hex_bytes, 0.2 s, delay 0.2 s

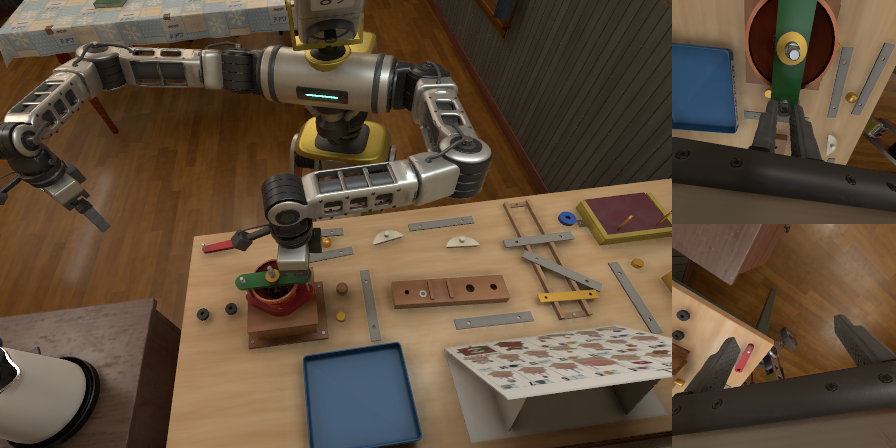R -570 605 468, 0 100 0, -82 0 57, 107. L -92 613 329, 0 100 0, 0 0 100, 15. Base. Camera 827, -4 82 57, 100 4 0

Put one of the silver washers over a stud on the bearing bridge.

80080080080080080007E7FD802815800800800EA7800800800
